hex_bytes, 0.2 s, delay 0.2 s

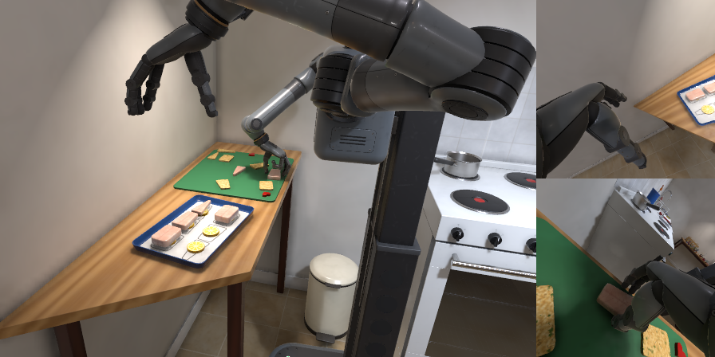R 57 568 1394, 0 100 -1, 99 0 -13, 55, tips 16 11 124, 27 82 125, 6 82 125, -13 40 67. L -146 138 604, 1 100 0, 99 -1 -15, 96, tips 17 13 122, 29 -106 123, 6 -107 125, -18 -107 121. Base. Camera 603, 2 40 92, 100 -5 0

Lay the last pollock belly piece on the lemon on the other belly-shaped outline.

80080080080080080073C8068188008017DF8008007DB800800800800800800800800800800000800800800800800800800800800800800800800800800
